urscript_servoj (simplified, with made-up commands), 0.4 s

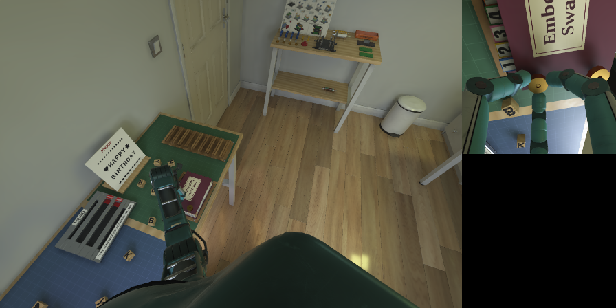R joints 28 24 71 6 -64 169, 501 -216 70, -13 5 -99, -94 31 14, 22, tips 0 -20 153, 16 9 152, -17 10 153. Torso joints 831. Base. Head -52 52. Camera 77 -59 870, 39 -49 -78, -78 -62 0
servoj([0.4878, 0.4195, 1.2469, 0.1017, -1.1127, 2.9558])
rq_move(216)
set_thumb([0.000, -0.020, 0.153])
set_index([0.016, 0.009, 0.152])
set_middle([-0.017, 0.010, 0.153])
set_torso([0.831])
set_base([0.000, 0.000, 0.0000])
set_head([-0.8995, 0.9023])

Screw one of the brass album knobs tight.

servoj([0.4872, 0.4202, 1.2445, 0.1015, -1.1085, 2.9526])
rq_move(195)
set_thumb([0.000, -0.027, 0.153])
set_index([0.021, 0.012, 0.152])
set_middle([-0.022, 0.013, 0.153])
set_base([0.000, 0.000, 0.0003])
